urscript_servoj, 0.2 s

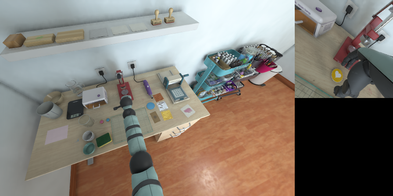R joints -1 39 54 0 -56 0, 699 33 778, -2 0 -100, 100 3 -2, 59, tips 15 10 124, 24 83 125, 5 84 125, -11 40 66, -27 38 59. Torso joints 236. Base. Head -17 57. Camera 266 -21 1508, 52 -16 -84, -30 -96 0
servoj([-0.0250, 0.6738, 0.9395, -0.0015, -0.9832, 0.0010])
rq_move(99)
set_thumb([0.015, 0.010, 0.124])
set_index([0.024, 0.083, 0.125])
set_middle([0.005, 0.084, 0.125])
set_ring([-0.011, 0.040, 0.066])
set_little([-0.027, 0.038, 0.059])
set_torso([0.236])
set_base([0.000, 0.000, 0.0000])
set_head([-0.2995, 1.0010])

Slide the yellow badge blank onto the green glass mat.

servoj([-0.0269, 0.6745, 0.9194, 0.0030, -0.9453, -0.0021])
rq_move(112)
set_thumb([0.015, 0.014, 0.124])
set_index([0.024, 0.080, 0.125])
set_middle([0.005, 0.082, 0.125])
set_ring([-0.012, 0.041, 0.065])
